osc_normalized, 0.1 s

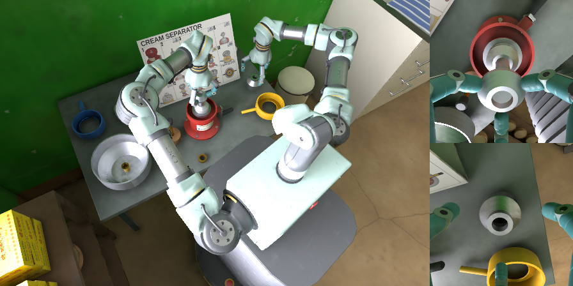R 493 -432 86, 0 1 -100, -86 -50 0, 108, tips 0 -63 146, 53 31 147, -54 31 147. L 471 -79 221, 0 0 -100, -50 -87 0, 49, tips 0 33 136, 28 -16 134, -28 -16 133. Base. Camera -47 325 1055, 35 -33 -88, -65 -76 3

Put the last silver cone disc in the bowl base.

[0.000, 0.000, 0.000, 0.000, 0.000, 0.000, -0.53, 0.000, 0.000, 0.000, 0.000, 0.000, 0.000, 0.000, 0.000, 0.000, -0.001, -0.003, -0.006, 0.000, 0.000, 0.000, 0.52, 0.000, 0.000, 0.000, 0.000, 0.000, 0.000, 0.000, 0.000, 0.000, 0.000, 0.000, 0.000]
